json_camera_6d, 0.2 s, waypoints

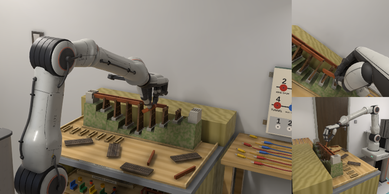R 20 29 1701, 11 79 60, 39 -59 71, 0, tips 23 58 176, 32 73 176, 10 78 178, -15 61 80, -31 60 72. Base. Camera 1597, 3 -95 -30
{"arm": {"position": [0.020, 0.029, 1.701], "rotation": [-0.914, -0.156, 0.375, 0.391, -0.589, 0.707], "gripper": 0.000, "thumb": [0.023, 0.058, 0.176], "index": [0.032, 0.073, 0.176], "middle": [0.010, 0.078, 0.178], "ring": [-0.015, 0.061, 0.080], "little": [-0.031, 0.060, 0.072]}, "base": [0.000, 0.000, 0.000]}

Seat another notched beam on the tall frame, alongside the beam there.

{"arm": {"position": [0.011, 0.036, 1.682], "rotation": [-0.916, -0.172, 0.362, 0.390, -0.591, 0.707], "gripper": 0.000, "thumb": [0.020, 0.072, 0.170], "index": [0.031, 0.069, 0.174], "middle": [0.008, 0.067, 0.173], "ring": [-0.015, 0.062, 0.079], "little": [-0.031, 0.060, 0.072]}, "base": [0.000, 0.000, 0.000]}
